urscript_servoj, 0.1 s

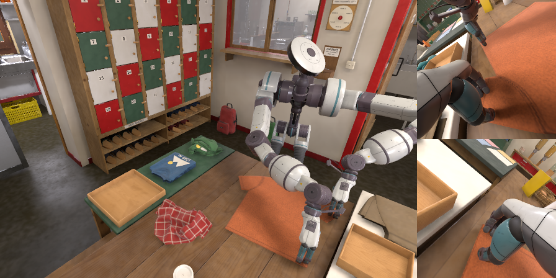R joints 100 -3 -64 52 25 -75 59, 966 156 22, -1 0 -100, 99 -14 -1, 40, tips 22 27 153, 30 88 154, 6 88 154. L joints -37 118 44 123 41 -46 78, 665 270 24, -1 0 -100, -99 12 1, 39, tips 22 -28 153, 30 -88 154, 6 -88 154. Torso joints 351. Base. Camera 1667 4 902, -80 -32 -51, -38 92 2
servoj([1.7425, -0.0493, -1.1237, 0.9025, 0.4336, -1.3032, 1.0223]) # right
rq_move(169) # right
set_thumb([0.022, 0.027, 0.153]) # right
set_index([0.030, 0.088, 0.154]) # right
set_middle([0.006, 0.088, 0.154]) # right
servoj([-0.6463, 2.0639, 0.7724, 2.1553, 0.7098, -0.7994, 1.3667]) # left
rq_move(171) # left
set_thumb([0.022, -0.028, 0.153]) # left
set_index([0.030, -0.088, 0.154]) # left
set_middle([0.006, -0.088, 0.154]) # left
set_torso([0.351])
set_base([0.000, 0.000, 0.0000])

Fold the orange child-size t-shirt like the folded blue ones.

servoj([1.7389, -0.0511, -1.1247, 0.8967, 0.4306, -1.2970, 1.0233]) # right
rq_move(170) # right
set_thumb([0.022, 0.028, 0.153]) # right
servoj([-0.6531, 2.0660, 0.7726, 2.1523, 0.7022, -0.7970, 1.3719]) # left
rq_move(172) # left
set_thumb([0.022, -0.029, 0.153]) # left
